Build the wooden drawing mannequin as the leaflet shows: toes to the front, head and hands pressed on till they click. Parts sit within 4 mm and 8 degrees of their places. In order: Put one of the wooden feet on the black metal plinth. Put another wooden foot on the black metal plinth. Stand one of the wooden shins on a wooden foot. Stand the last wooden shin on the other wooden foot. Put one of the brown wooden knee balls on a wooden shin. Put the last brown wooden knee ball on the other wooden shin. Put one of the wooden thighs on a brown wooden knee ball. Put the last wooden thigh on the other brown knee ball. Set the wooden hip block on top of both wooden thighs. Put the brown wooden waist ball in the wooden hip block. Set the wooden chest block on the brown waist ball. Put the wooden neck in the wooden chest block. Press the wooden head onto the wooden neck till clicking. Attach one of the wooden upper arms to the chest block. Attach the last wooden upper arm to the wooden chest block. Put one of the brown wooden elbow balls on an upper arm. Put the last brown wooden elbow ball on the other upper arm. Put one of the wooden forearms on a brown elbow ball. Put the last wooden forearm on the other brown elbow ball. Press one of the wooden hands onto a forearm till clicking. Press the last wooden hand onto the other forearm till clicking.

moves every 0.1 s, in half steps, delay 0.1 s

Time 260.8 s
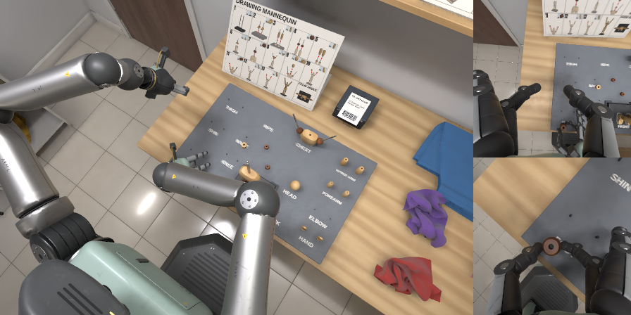C570 R425755340491587549598500518027t500476645i523592638m500521646r477593637e496660285 L436694388528587541582500443036t500528645i523400631m500474647r477398629e345632337

R499490498t500508498i500494504m500489497r500493504
R501480497t500509497m500487496r500493504
R507462495t500508498m500489497r500493504
R514442493t500505498m500493498r500493504
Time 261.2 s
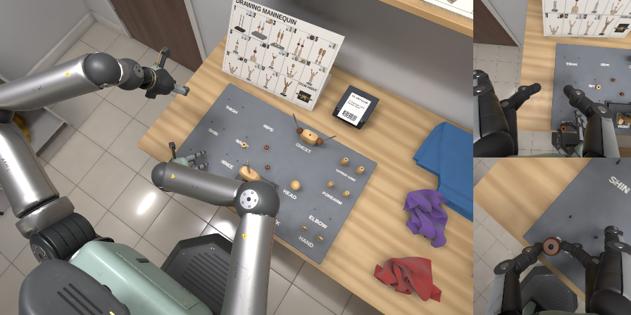C570 R425752340491587549598500518026t500476645i523586642m500520646r477586641e497657284 L436695388528587541582500443036t500528645i523400631m500474647r477398629e345632337

R526426489501498502500
R544414487500496500500
R555410484500496500500t500506498m500492497
R556408483500496500500t500507498m500490497
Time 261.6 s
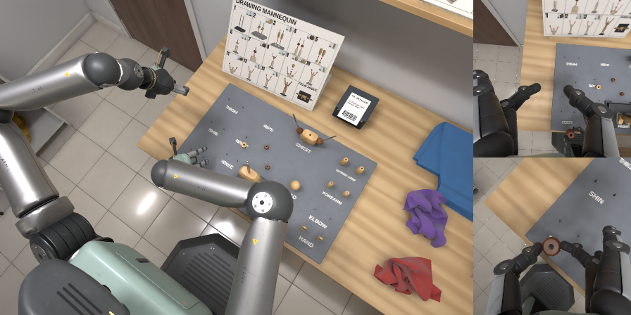C570 R432735338490586549598500520027t500476644i523585642m500521646r477580644e507646279 L436694388528587541582500443036t500528645i523400631m500474647r477398629e345632337

R554408482500494500500t500509498m500488496r500499500
R555406484t500510497m500486495
R555406484500496500500t500511496m500484494r500499500
R554410482499494498500t500512496m500482494r500499500
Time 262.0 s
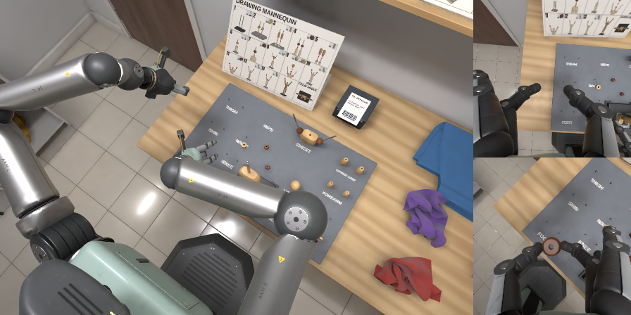C570 R444715335488586549597500523026t500477644i523585642m500520646r477579645e520635270 L436694388528587541582500443036t500528645i523400631m500474647r477398629e345632337

R556408483499494498500
R556408483500496500500t500512496
R555408484500496500500
R555408481500496500500t500511497i500499500m500484495
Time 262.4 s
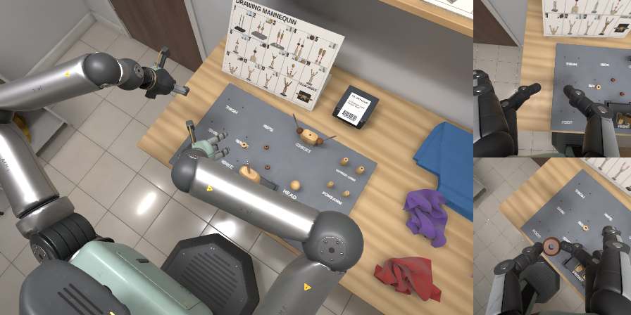C570 R456696332486586549596500527026t500477644i523585642m500520646r477578645e530626258 L436694388528587541582500443036t500528645i523400631m500474647r477398629e345632337

R559412476498494501500
R564418470500492500500t500507498i500499500m500490497r500499501
R572430460500492500500i500497501e541478426
R576442448500490500500t500505499i500496502m500492498e541472408
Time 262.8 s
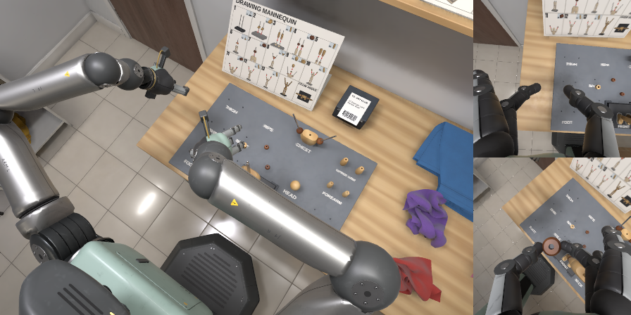C570 R470677327484586548595500531026t500477644i523583643m500521646r477578645e539620243 L436695388528587541582500443036t500528645i523400631m500474647r477398629e345632336

R577456439500488500500t500506498m500490497r500501500e546488408
R578468434500488500500i500497501m500491497r500501499e549508413
R572482438500490500500t500507498m500489497 L501498497
R561490448499492498500
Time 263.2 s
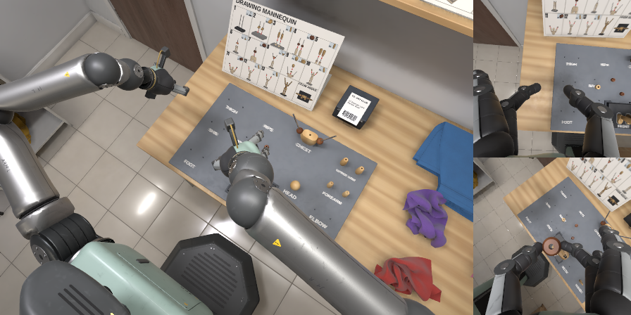C570 R486669315480586547592500539026t500477645i523579645m500521646r477578645e550620223 L436694388528587541582500443036t500528645i523400631m500474647r477398629e345632337

R539504466497494499500t500506498i500499500m500491497
R519514482i500501500m500492498r500501500
R504514492500498500500
Rr500501500
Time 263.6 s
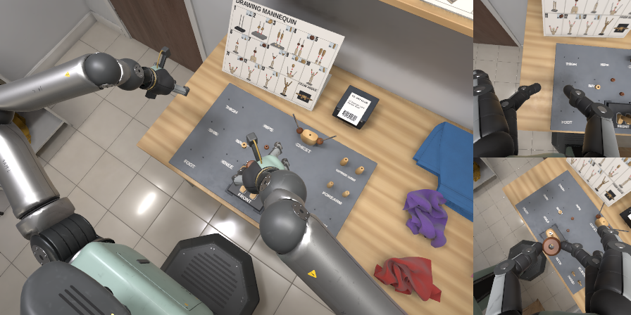C570 R494670309478586545591501542027t500476645i523579645m500521647r477579645e553624217 L436694388528587541582500443036t500528645i523400631m500474647r477398629e345632336

Ri500501500r500501499
R501498497
hold
R497500502
R492500510
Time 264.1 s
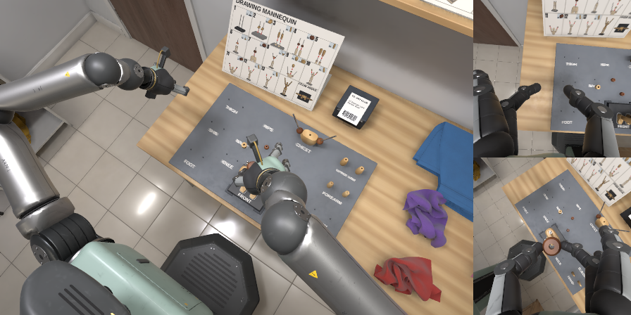C570 R494671309478586546590500543027t500477644i523580644m500521647r477580644e553624218 L436694388528587541582500443036t500528645i523400631m500474647r477398629e345632337

R490500517497500499500
R488500518
R487502516
R489502515
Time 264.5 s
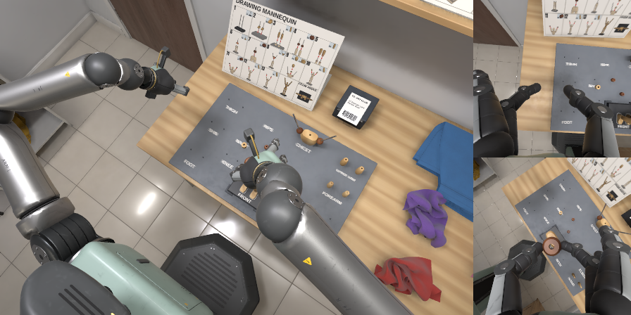C570 R492671313478587544590501543027t500477644i523580644m500521647r477580644e551622223 L436694388528587541582500443036t500528645i523400631m500474647r477398629e345632336

R494504509
R498510501
R501512497
R501514497
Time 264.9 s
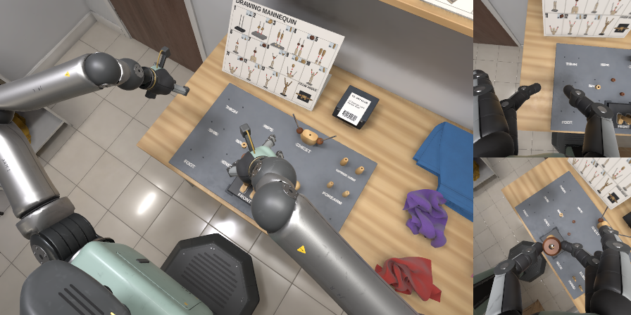C570 R490673315478587544590501543027t500477644i523580644m500521647r477580644e551623224 L436694388528587541582500443036t500528645i523400631m500474647r477398629e345632336

R501524497
R501536497
R502550496
R502562496
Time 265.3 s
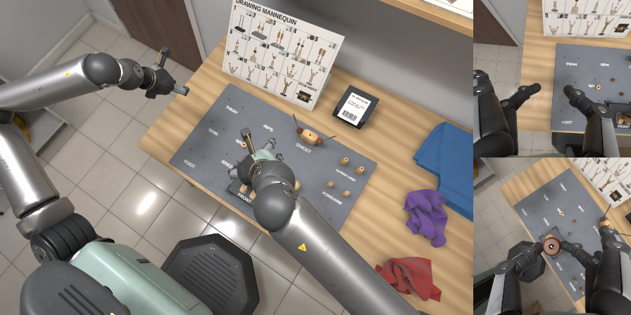C570 R490679315478587544590501543027t500477644i523580644m500521647r477580644e553627225 L436694388528587541582500443036t500528645i523400631m500474647r477398629e345632336

R502568496e512528506
R501566497
R501554497i500500499
R502544496t500505499
